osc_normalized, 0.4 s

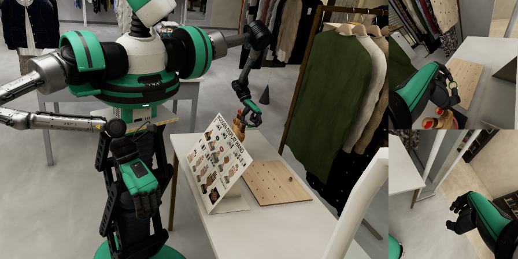R 392 -187 345, -1 0 -100, 99 17 -1, 28, tips 15 25 124, 21 69 125, 4 68 125, -12 69 122, -28 71 109. L 63 571 234, 22 -34 -92, -90 -44 -5, 10, tips 18 -30 106, 17 -65 108, 6 -45 63, -10 -43 56, -22 -42 51. Base. Camera 941 -509 937, -67 56 -48, 60 80 10

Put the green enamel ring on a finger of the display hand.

[0.000, 0.000, 0.000, 0.000, 0.000, 0.000, 0.41, 0.000, 0.000, 0.000, 0.000, 0.000, 0.000, 0.000, 0.000, 0.000, 0.000, 0.000, 0.000, 0.000, 0.000, 0.000, -0.482, 0.202, 0.260, 0.001, -0.014, 0.051, 1.00, 0.000, 0.000, 0.000, 0.000, 0.000, 0.000, 0.000, 0.000, 0.000, 0.000, 0.000, 0.000, 0.000, 0.000, 0.000, 0.000, 0.000, 0.000]
